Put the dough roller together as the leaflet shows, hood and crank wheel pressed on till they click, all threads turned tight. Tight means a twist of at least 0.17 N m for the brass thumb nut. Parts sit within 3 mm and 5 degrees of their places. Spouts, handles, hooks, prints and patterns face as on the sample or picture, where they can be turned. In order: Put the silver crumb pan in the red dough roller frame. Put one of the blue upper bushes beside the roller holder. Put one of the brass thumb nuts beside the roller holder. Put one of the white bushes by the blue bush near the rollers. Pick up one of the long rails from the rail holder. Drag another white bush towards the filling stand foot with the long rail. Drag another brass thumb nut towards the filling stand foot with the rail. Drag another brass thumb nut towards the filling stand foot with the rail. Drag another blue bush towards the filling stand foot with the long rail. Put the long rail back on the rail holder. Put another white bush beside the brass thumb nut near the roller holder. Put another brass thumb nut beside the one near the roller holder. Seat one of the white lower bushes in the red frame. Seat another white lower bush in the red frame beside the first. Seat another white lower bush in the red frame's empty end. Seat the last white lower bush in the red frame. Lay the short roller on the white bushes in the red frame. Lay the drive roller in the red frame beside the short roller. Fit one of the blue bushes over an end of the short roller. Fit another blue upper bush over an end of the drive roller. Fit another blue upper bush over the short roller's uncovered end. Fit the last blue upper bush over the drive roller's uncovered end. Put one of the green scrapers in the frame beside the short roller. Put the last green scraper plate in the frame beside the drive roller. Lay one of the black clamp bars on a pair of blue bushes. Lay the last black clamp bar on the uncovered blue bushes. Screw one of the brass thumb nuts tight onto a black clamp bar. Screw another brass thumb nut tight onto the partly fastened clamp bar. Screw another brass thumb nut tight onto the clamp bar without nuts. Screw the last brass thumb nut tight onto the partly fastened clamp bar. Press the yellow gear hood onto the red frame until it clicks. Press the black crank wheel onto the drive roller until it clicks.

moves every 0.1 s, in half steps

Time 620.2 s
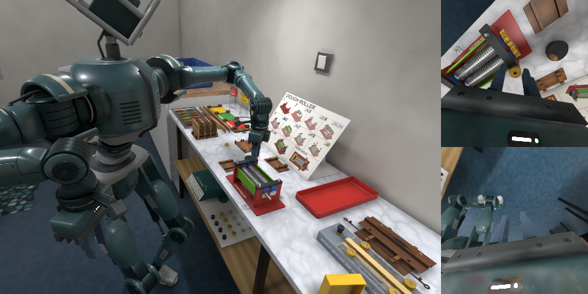C528 R439609332500600500484500401025e366555313 L539624457500600500531500595033e515553526

L500500500500386500500
L500502500500386500500
L500500500500386500500e501498498
L500500500500386500500
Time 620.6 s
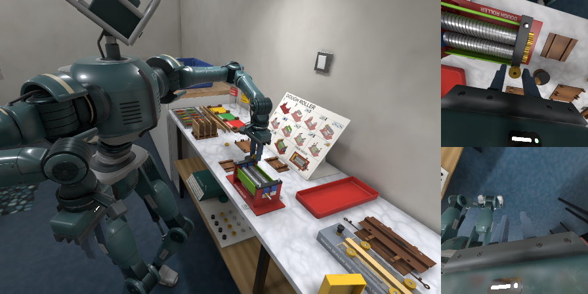C528 R439609332500600500484500401025e366555313 L539624457500600501450499587033e515553526

L500500500498390499500
L499502502500404500500
L500500500500424500466e501496498
L500500500500456500500
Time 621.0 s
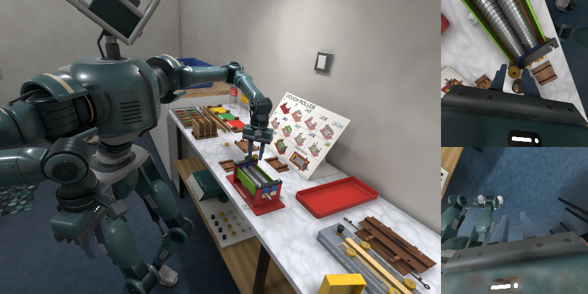C528 R439609332500600500484500401025e366555313 L539624457500600501406500535028e515553526

hold
L500500500
hold
hold
L500500500500528500500
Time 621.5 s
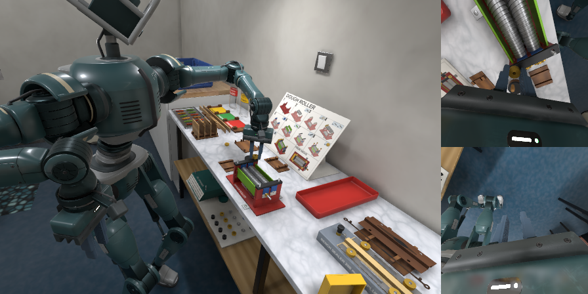C528 R439609332500600500484500401025e366554313 L539624457500600500404500529022e515553526

L500500500500558500500
L500500500500586500500
L500500500500602500500
Re500502500 L500500500500612500500e500496500
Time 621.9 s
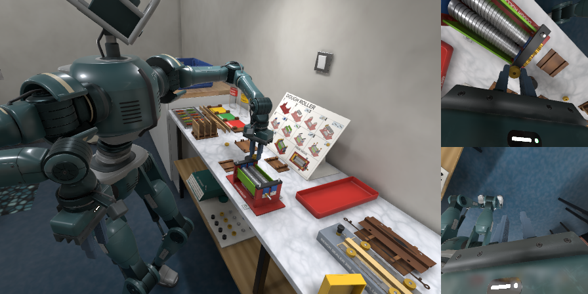C528 R439609332500600500484500401025e366554313 L539624457500600500435500576022e515553527

L500500500500614500500
L500500500500614500500
L502500501500614500500
Re500502500 L502500501501616498500e501494498
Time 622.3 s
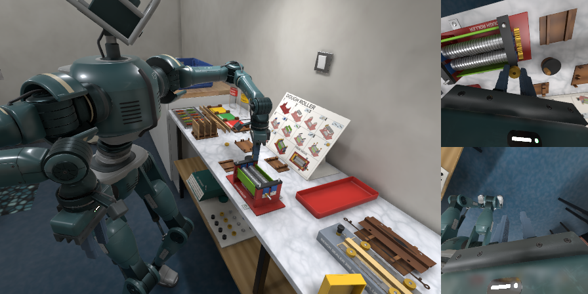C528 R439609333500600500484500401025e366555313 L539624457500600500511500599022e515553527

L502500501501616498500
L503500499501614498500
L503500499501612498500
L503500499501614498500
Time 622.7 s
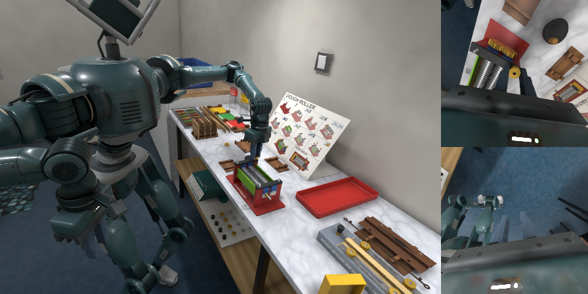C528 R439609333500600500484500401025e366555313 L539624457500600500581500559022e515553526

L503500499501614498500e501496496
L503500499501614498500
L501500498501614498500
L501500498500614500500
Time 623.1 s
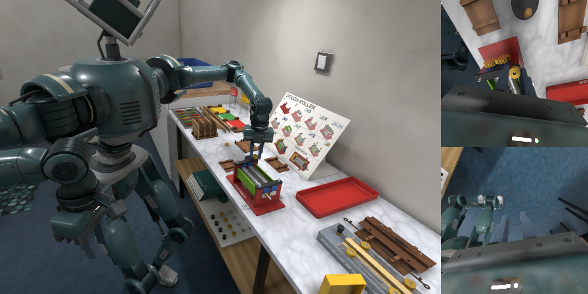C528 R439609332500600500484500401025e366555313 L539624457500600501598500481022e515552526

L501500496500614500500e500494500
L501500496500614500500
L501500496500616500500
L499500497500614500500
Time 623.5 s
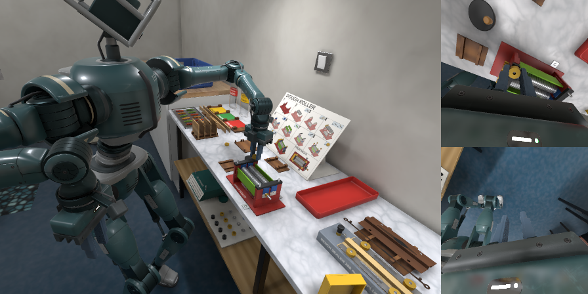C528 R439609333500600500484500401025e367556313 L539624457500600501552501415022e515552526

L499500497500614500500e499494502
L499500497500614500500
L499500497500616500500
L499500497500614500500
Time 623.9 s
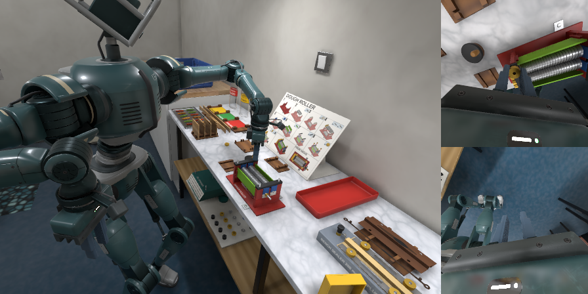C528 R439609333500600500484500401025e367556313 L539624457500600501473500404022e516552526

L499500497500612500500
L499500497500596500500e499494502
L498500499500574500511
L498500499500542500500
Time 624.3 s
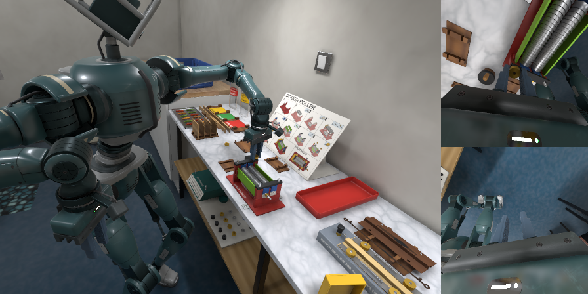C528 R439609332500600500484500401025e367556313 L539624457500600500418500443026e516551526

L500500500500516500500
hold
L500500500500494500500
L500500500500472500500
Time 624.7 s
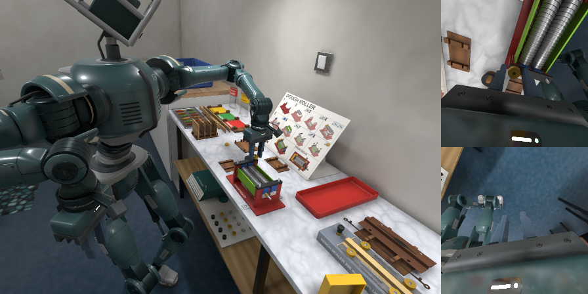C528 R439609332500600500484500401025e367556313 L539624457500600500415500448033e516552526

L500500500500444500500
L500500500500414500500
L500500500500394500500
L500500500500384500500e500496500
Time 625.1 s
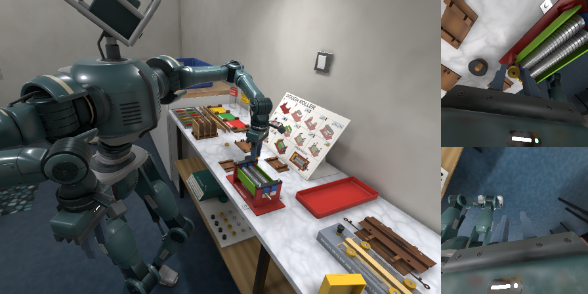C528 R439609332500600500484500401025e367556313 L539624457500600500455500411033e516552526

L500500500500384500500
L500500500500384500500
L500500500500384500500
L500500500500384500500
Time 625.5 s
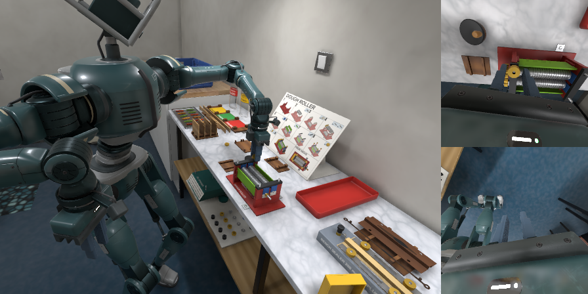C528 R439609332500600500484500401025e367555313 L539624457500600501537501407033e516552526

L500500500498384499500e500498500
L500500500498384499500
L500500500500384500500
L499502502500384500500
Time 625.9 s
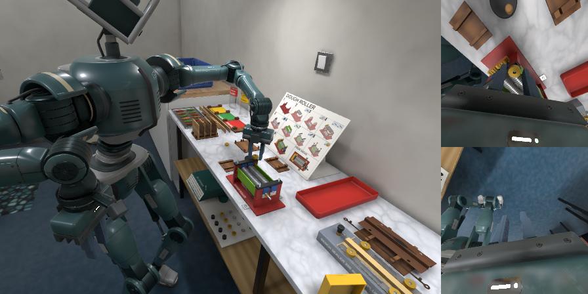C528 R439609332500600500484500401025e366554313 L539624457500600500594500466033e516553526

Re500502500 L500500500500384500500e500496500
L500500500500384500500
L500498500500384500500
L500500500498384499500
